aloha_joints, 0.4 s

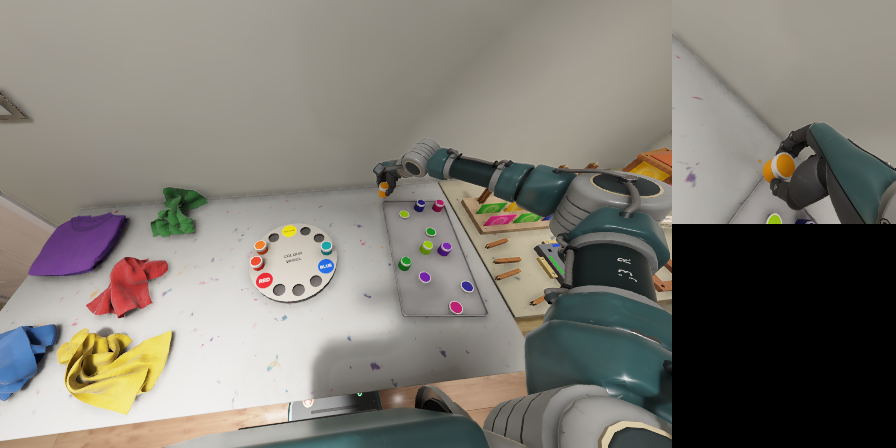R joints 83 50 -101 82 66 -40 35, 666 -237 121, 1 -1 -100, 98 18 1, 27, tips 15 27 124, 24 69 125, 6 68 125, -10 40 59, -21 39 54. Torso joints 739. Base. Camera 128 -13 653, 61 -6 -79, -11 -99 0
[1.456, 0.873, -1.763, 1.426, 1.157, -0.704, 0.604, 0.28, 0.015, 0.027, 0.124, 0.024, 0.069, 0.125, 0.006, 0.068, 0.125, -0.010, 0.040, 0.059, -0.021, 0.039, 0.054, 0.739, 0.000, 0.000, 0.000]

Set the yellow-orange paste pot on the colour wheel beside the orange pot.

[1.447, 0.749, -1.767, 1.568, 0.942, -0.820, 0.919, 0.13, 0.017, 0.042, 0.120, 0.023, 0.060, 0.123, 0.006, 0.061, 0.123, -0.010, 0.041, 0.057, -0.021, 0.040, 0.052, 0.740, 0.000, 0.000, 0.000]
